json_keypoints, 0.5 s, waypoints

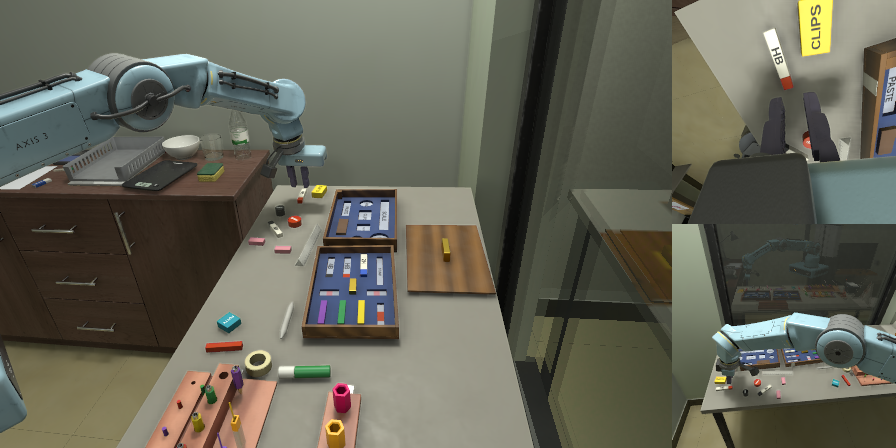R 791 148 57, 14 9 -99, 57 -82 1, 18. Camera 241 -637 486, 56 66 -50, 74 -67 -6
{"arm": {"points": [774.5, 137.0, 175.6, 780.4, 163.6, 57.1, 802.2, 132.2, 57.4]}}

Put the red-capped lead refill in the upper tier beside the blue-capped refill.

{"arm": {"points": [777.7, 144.1, 173.5, 784.9, 171.2, 55.2, 806.8, 139.9, 55.6]}}
